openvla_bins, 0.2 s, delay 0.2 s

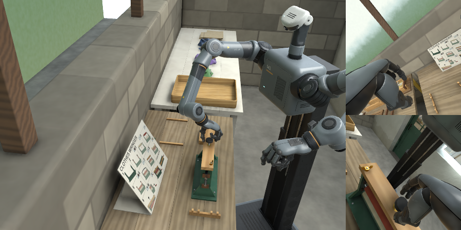R 188 122 1622, -3 85 53, 96 -12 24, 46, tips 17 15 123, 26 78 125, 6 78 125, -13 40 66. L 341 172 1083, -30 81 49, 95 23 21, 26, tips 16 -18 124, 26 -75 125, 6 -44 75, -13 -40 67. Base. Camera 1225, 2 -85 -53

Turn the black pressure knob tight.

128 128 128 129 128 127 66 128 130 128 128 125 128 128 126 128 128 128 128 128 128 128 128 128 128 68 128 128 128 128 128 128 128 128 128 128 128 128 128 128 128
